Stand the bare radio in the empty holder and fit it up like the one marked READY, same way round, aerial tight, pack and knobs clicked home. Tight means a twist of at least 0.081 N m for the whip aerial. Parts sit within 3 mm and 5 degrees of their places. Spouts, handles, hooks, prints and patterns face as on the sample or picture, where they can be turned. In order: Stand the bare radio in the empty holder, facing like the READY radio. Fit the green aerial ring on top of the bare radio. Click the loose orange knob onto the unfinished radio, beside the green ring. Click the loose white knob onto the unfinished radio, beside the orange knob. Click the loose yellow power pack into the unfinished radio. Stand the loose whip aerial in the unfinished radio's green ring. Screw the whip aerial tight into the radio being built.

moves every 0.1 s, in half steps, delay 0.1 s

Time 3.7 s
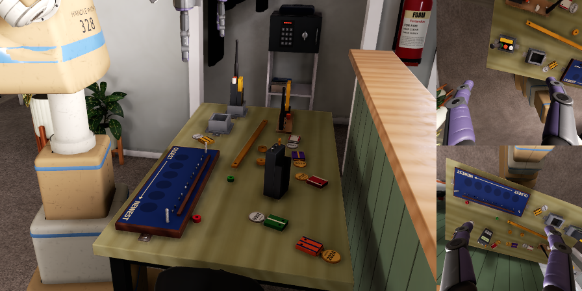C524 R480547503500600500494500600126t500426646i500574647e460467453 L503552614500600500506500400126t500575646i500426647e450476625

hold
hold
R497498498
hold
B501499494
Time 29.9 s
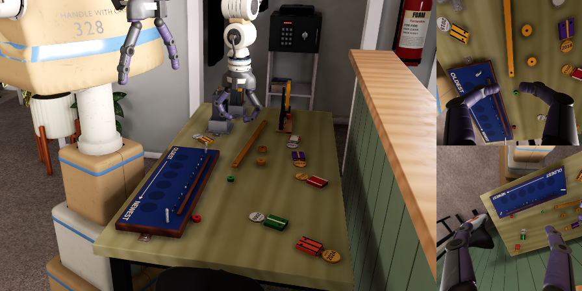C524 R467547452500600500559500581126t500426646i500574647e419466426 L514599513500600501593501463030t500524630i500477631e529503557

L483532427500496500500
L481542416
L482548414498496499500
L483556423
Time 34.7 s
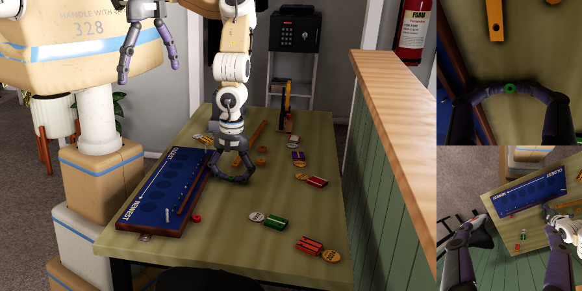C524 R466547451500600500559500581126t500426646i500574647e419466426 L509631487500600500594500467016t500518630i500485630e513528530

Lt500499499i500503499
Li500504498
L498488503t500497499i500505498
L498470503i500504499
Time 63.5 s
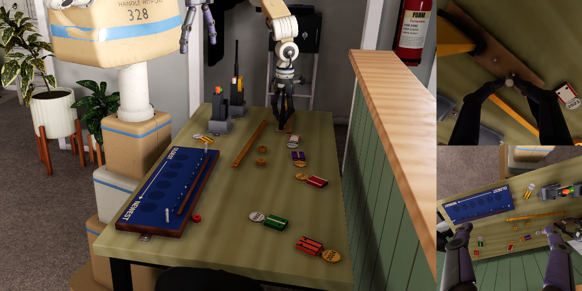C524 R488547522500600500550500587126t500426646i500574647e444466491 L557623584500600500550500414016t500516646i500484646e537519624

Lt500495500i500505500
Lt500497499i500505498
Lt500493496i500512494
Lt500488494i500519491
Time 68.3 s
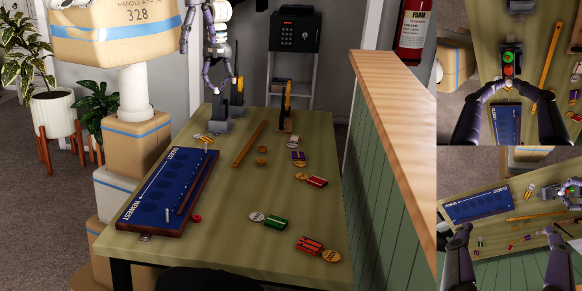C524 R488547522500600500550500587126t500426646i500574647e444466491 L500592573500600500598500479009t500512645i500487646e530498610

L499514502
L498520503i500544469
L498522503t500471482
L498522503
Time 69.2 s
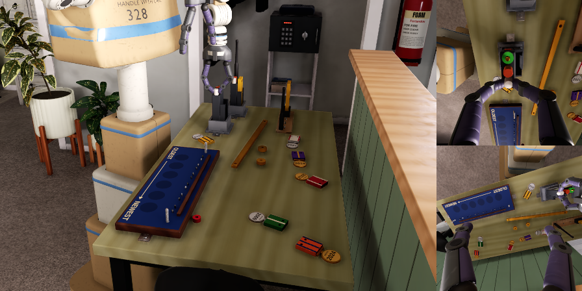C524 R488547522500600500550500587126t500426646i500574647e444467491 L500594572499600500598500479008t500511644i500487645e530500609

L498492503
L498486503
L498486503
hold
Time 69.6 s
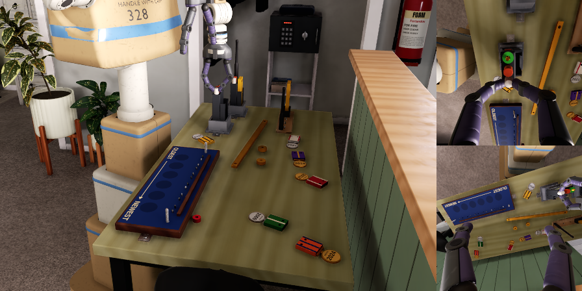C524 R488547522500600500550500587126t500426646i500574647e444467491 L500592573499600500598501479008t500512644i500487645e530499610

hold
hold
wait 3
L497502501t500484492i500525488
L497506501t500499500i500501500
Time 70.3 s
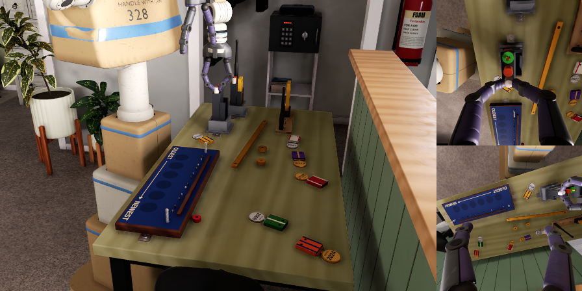C524 R488547522500600500550500587126t500426646i500574647e444466491 L500592573499600500598501480008t500512644i500487645e530498610

L499504502t500502500i500498500
L499500502t500504500i500496500
Lt500511500i500490500
L499496502t500525501i500475500
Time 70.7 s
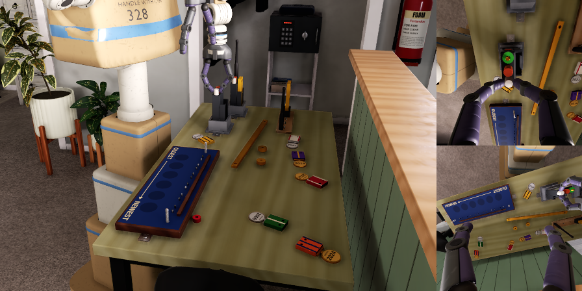C524 R488547522500600500550500587126t500426646i500574647e444466491 L500593573499600500598501479014t500515645i500484646e530499610

L501482503500498500500t500523501
L506466506500492500500i500485500
L530458520500476500500
L556460534501460498500e520460561
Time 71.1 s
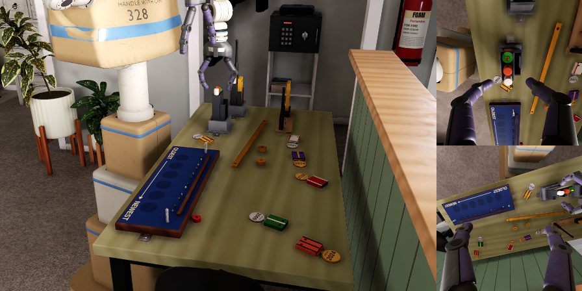C524 R488547522500600500550500587126t500426646i500574647e444466491 L501590573499600500598501482061t500539646i500462646e530497611

L579470547501446498500e520458575
L588480552500440500500e522474581
L589490553500438500500
L592492553500436500500
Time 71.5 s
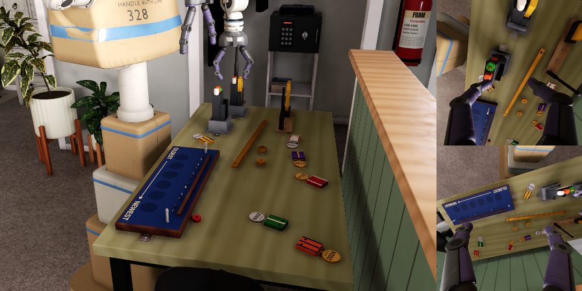C524 R488547522500600500550500587126t500426646i500574647e444466491 L516584581500600500599500516064t500541646i500460646e534490625

L592494553501436498500
L591494552501438498500
L589494550501438498500
L591494552501436498500
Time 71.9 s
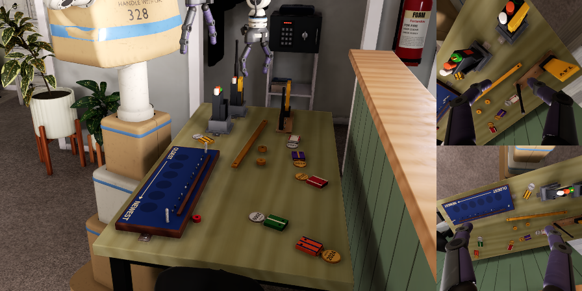C524 R488547522500600500550500587126t500426646i500574647e444466491 L535583592500600500581501558064t500541646i500460646e538492641

L591496552499436497500
L591500552501438498500e501508527
L585512548501442498500e502512516
L575520542499448497500
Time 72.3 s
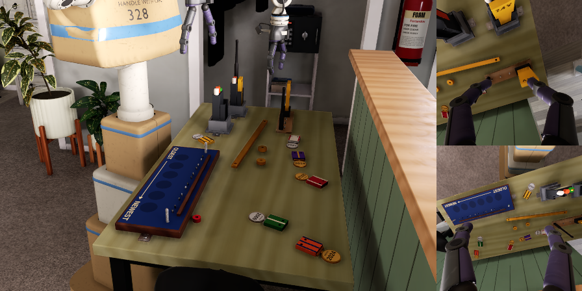C524 R488547522500600500550500587126t500426646i500574647e444466491 L555583603499600500547500588064t500541646i500460646e539494650

L546530528501464498500
L520530510501482498500
L502522501
hold
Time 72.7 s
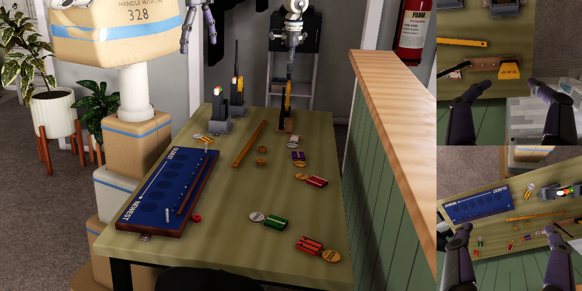C524 R488547522500600500550500587126t500426646i500574647e443466491 L566589609499600500522500598064t500541646i500460646e539498651

L496498500499500497500
hold
hold
hold
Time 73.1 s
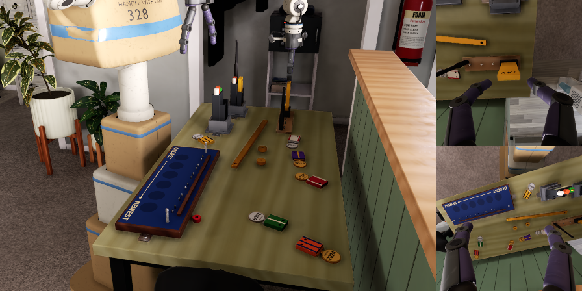C524 R488547522500600500550500587126t500426646i500574647e444466491 L566590609501600500521500598064t500541646i500460646e540499651

hold
L495496497
L493494496
hold
hold
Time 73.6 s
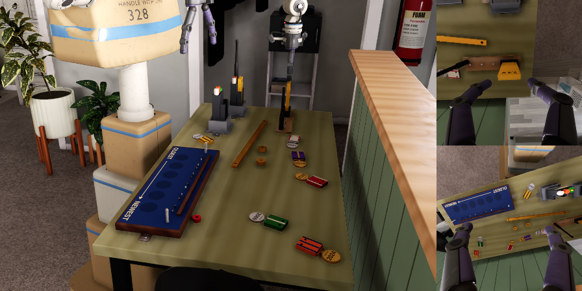C524 R488547522500600500550500587126t500426646i500574647e444466491 L566590608501600500521500598064t500541646i500460646e540499651

hold
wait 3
L497512501502500501500
L498526503
L499532502
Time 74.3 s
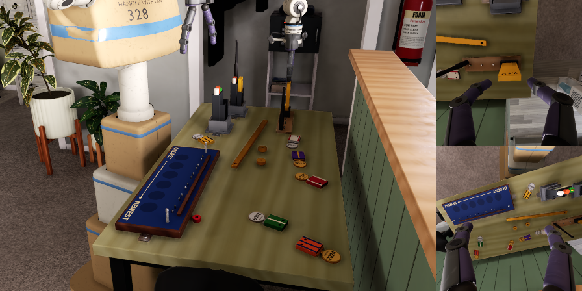C524 R488547522500600500550500587126t500426646i500574647e444466491 L566592608500600501522499598064t500541646i500460646e540499651

L497528501
L496516500
hold
hold
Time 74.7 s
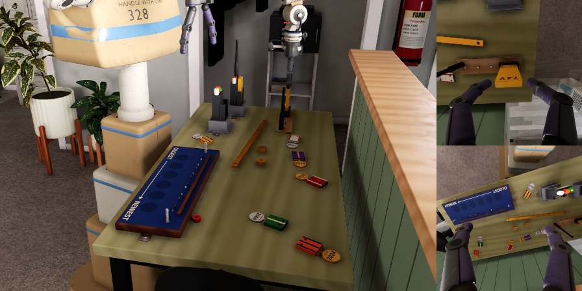C524 R488547522500600500550500587126t500426646i500574647e444466491 L566597609500600501522499598064t500541646i500460646e540503650

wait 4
Lt500495500i500505500
hold
Lt500495500i500505500
Lt500495500i500505500
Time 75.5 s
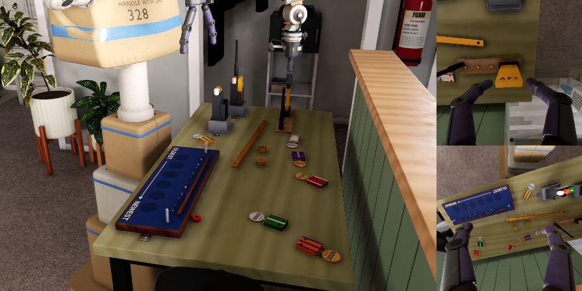C524 R488547522500600500550500587126t500426646i500574647e444466491 L566597609500600501522499598057t500537646i500463646e540503650

Lt500495500i500505500
Lt500495500i500505500
Lt500495500i500505500
Lt500499500i500501500
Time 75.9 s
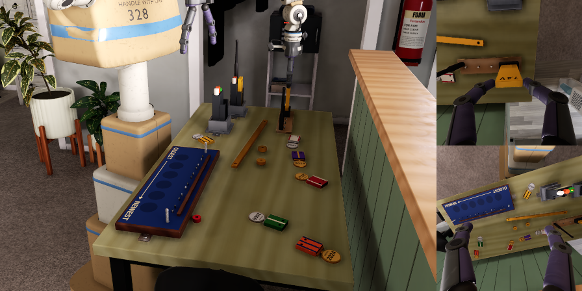C524 R488547522500600500550500587126t500426646i500574647e444466491 L566597609500600501522499598047t500531646i500468646e540503650

Lt500494498i500510498
Lt500487497i500519495
Lt500483495i500525492
hold
L496488500t500483495i500525492
L496472500
L492450497
L484432492
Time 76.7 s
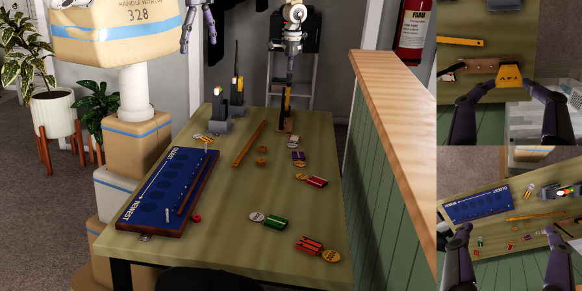C524 R488547522500600500550500587126t500426646i500574647e444466491 L566595609500600501521499598043t500529646i500470646e540502650

L464422482e491452496
L440426468e488444490
L420436458e486446481
L412450452e485452471
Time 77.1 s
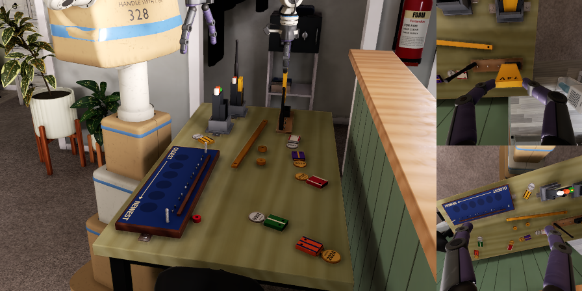C524 R488547522500600500550500587126t500426646i500574647e443466491 L559581605501600500522500598043t500529646i500470646e538493651

L407462452e487462465
L406466451e490472460
L402470449e491478456
L402470449e483468449
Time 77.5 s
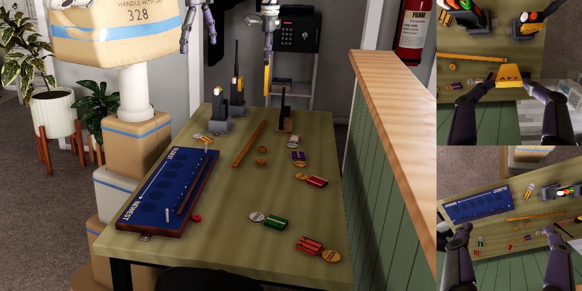C524 R488547522500600500550500587126t500426646i500574647e444466491 L541573595501600501521499598043t500529646i500470646e535484645

L402470449e477462444
L402470449499498502500e474466440
L404480450e476480437
L410490451e478492435
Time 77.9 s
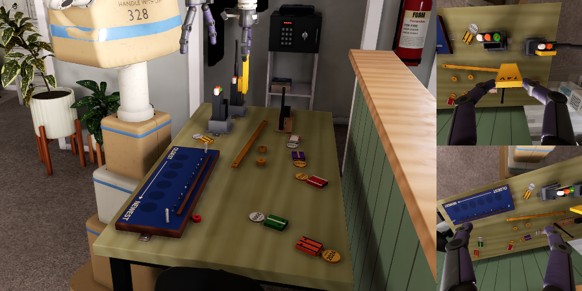C524 R488547522500600500550500587126t500426646i500574647e444466491 L522568585501600501521499598043t500529646i500470646e531477634

L427506462e483504441
L456520479e496514462
L479522491e502518478
L494512498e504512493
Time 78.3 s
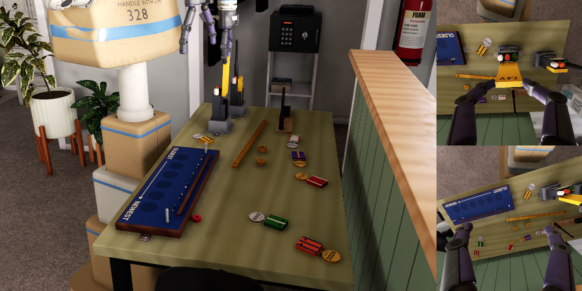C524 R488547522500600500550500587126t500426646i500574647e444466491 L507569577501600501520499598043t500529646i500470646e527477622

Le502504501
L498496503
hold
hold
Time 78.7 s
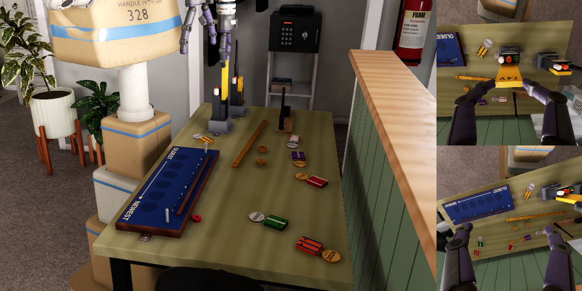C524 R488547522500600500550500587126t500426646i500574647e444467491 L507571577500600500521500598043t500529646i500470646e528478621

hold
hold
L501498503
hold
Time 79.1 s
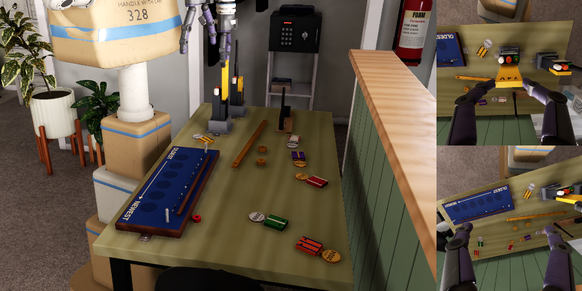C524 R488547522500600500550500587126t500426646i500574647e444466491 L507571577500600500521500598043t500529646i500470646e528478621

hold
hold
hold
hold
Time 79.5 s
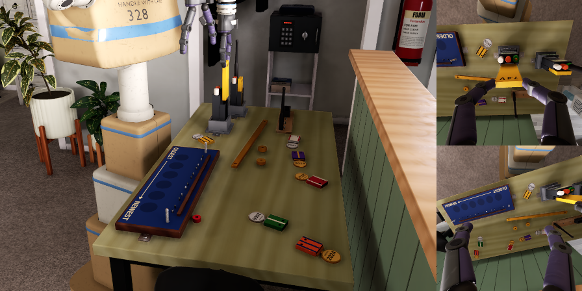C524 R488547522500600500550500587126t500426646i500574647e444466491 L507571577500600500521500598043t500529646i500470646e528479621

hold
L493500503
L491506503500498500500
L491508503
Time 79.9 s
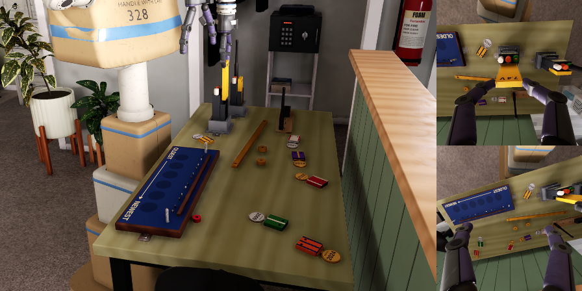C524 R488547522500600500550500587126t500426646i500574647e444466491 L507571577500600500521500598043t500529646i500470646e528479621

L493508503
L496508502
L499508502
hold
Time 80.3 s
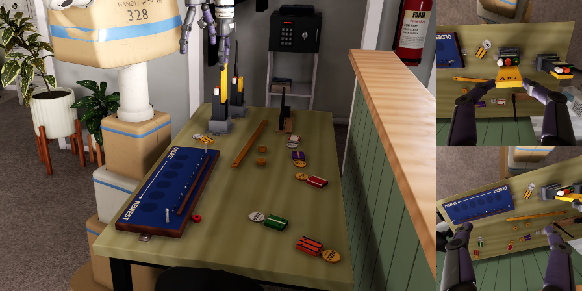C524 R488547522500600500550500587126t500426646i500574647e444466491 L506574577500600500520500598043t500529646i500470646e528480620

hold
L497496501
hold
L497498501t500479493i500530489
L497512501t500468487i500544479
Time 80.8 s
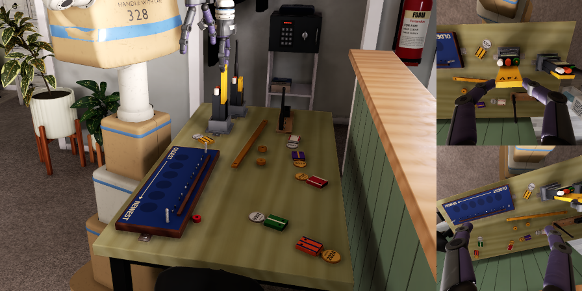C524 R488547522500600500550500587126t500426646i500574647e444466491 L506575577500600500520500598043t500529646i500470646e529481620

L497526501t500465485i500549475
L499536502i500549474
L498540503
L496540502
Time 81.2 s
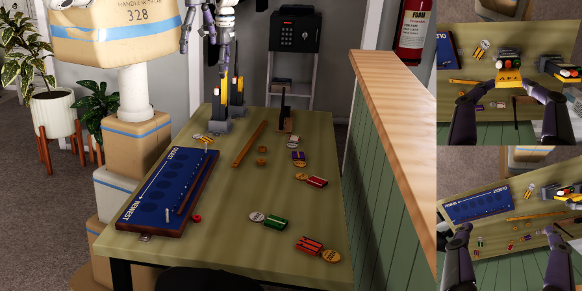C524 R488547522500600500550500587126t500426646i500574647e444466491 L506581577500600500520500598042t500528645i500470646e530485618

L497538501
L497532501e501524487
L497526501e503516492
L497522501e503514495
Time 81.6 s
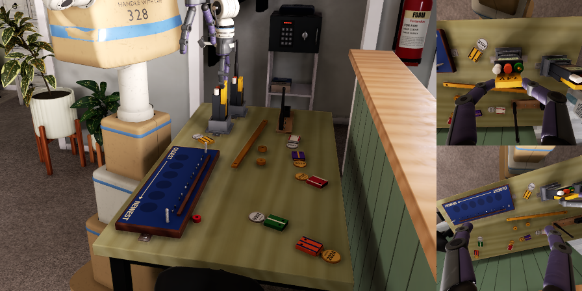C524 R488547522500600500550500587126t500426646i500574647e444466491 L506589577500600500520500598041t500528645i500470646e531491616

L499520502
L498526503
L498526503
L499522502
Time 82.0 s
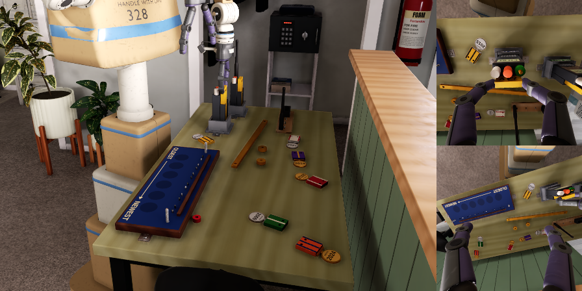C524 R488547522500600500550500587126t500426646i500574647e444467491 L506593577500600500520500598041t500528645i500470646e531493614

L496520502
L496520502
hold
hold
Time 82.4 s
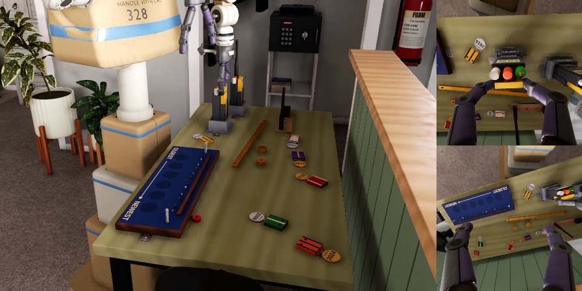C524 R488547522500600500550500587126t500426646i500574647e444467491 L506595577501600500520500598041t500529645i500471645e531495614

L498508503
L498498503
L498490503
L496482502
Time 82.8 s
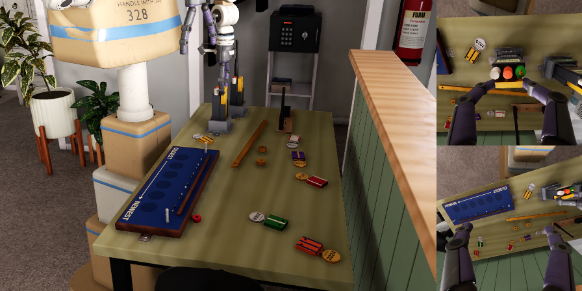C524 R488547522500600500550500587126t500426646i500574647e444467491 L506594577500600500520500598041t500529645i500471645e531495614

L496482502
hold
hold
hold
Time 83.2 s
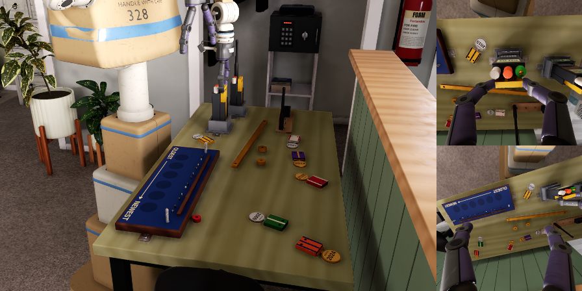C524 R488547522500600500550500587126t500426646i500574647e444466491 L506592577500600500520500598041t500529645i500471645e531493615

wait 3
L497502501t500481494i500527491
L497506501t500499500i500501500
L499504502t500502500i500498500
Lt500504500i500497500
